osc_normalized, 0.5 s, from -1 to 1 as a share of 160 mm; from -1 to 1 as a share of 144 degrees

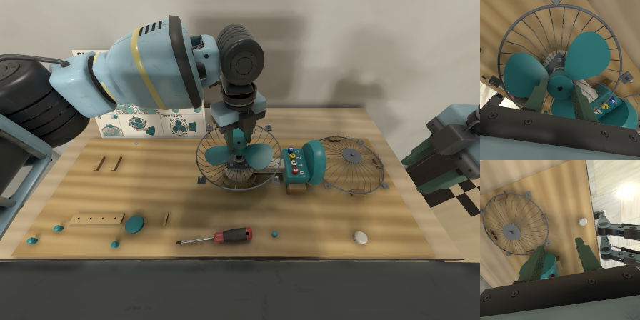R 374 -349 228, 1 1 -100, -100 7 -1, 52. L 500 3 179, -1 0 -100, 50 -87 -1, 42. Base. Head 0 55. Camera 201 0 516, 58 0 -82, 0 -100 0

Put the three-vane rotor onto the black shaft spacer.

[0.000, 0.000, 0.000, 0.000, 0.000, 0.000, 0.05, 0.001, 0.007, -0.023, 0.000, 0.000, 0.000, 0.42, 0.000, 0.000, 0.000, 0.000, 0.000]
